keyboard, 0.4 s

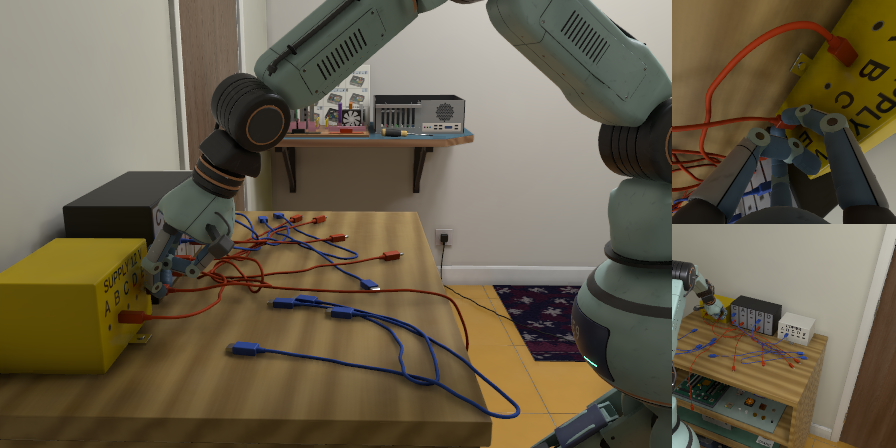R -223 291 773, -49 87 3, -87 -49 1, 18, tips 0 28 100, 11 -1 142, -12 -1 142. Base. Camera 1160, 0 26 96, 100 1 0

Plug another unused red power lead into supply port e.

> a11 r2 w1 j3 x15
